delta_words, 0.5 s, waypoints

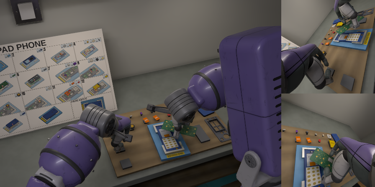R 127 711 688, 0 100 -1, 34 1 94, 24, tips 16 20 106, 16 74 107, 6 44 67, -10 41 60. L -55 717 630, 0 100 0, -34 0 -94, 3, tips 17 -33 106, 19 -60 108, 7 -44 74, -10 -40 66. Base. Camera 761, 0 63 78, 100 0 0

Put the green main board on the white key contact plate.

R left 27 down 2 near 7 cw 43 close 4t500502499i500498499m500500500r500500500 L right 0 close 1t500500500i500500500m500500500r500500500 B500500500
